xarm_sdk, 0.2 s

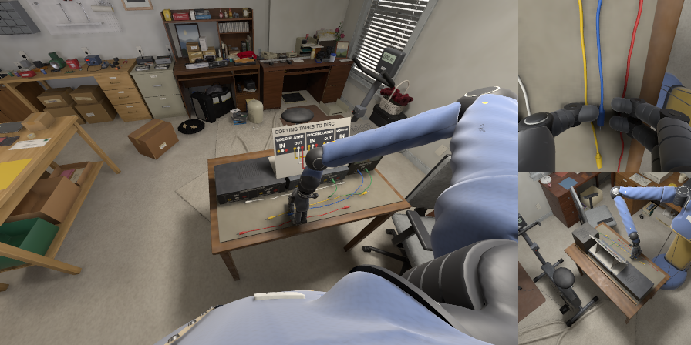R 504 -285 15, -1 12 -99, -100 2 1, 16, tips 0 -20 159, 15 19 160, -15 19 160. Base. Camera 132 -25 810, 65 -15 -75, -23 -97 0
arm.set_servo_cartesian([503.7, -284.5, 14.9, 179.5, 6.7, -91.1])
arm.set_gripper_position(90)
arm.move_thumb(0.0, -20.1, 158.6)
arm.move_index(15.2, 18.7, 160.4)
arm.move_middle(-15.2, 18.6, 160.3)
base.move(0.0, 0.0, 0.0)

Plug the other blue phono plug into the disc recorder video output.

arm.set_servo_cartesian([503.5, -284.1, 11.4, 179.6, 6.7, -91.1])
arm.set_gripper_position(91)
arm.move_thumb(0.0, -20.3, 158.7)
arm.move_index(15.2, 18.9, 160.5)
arm.move_middle(-15.2, 18.9, 160.5)
base.move(0.1, 0.0, 0.0)
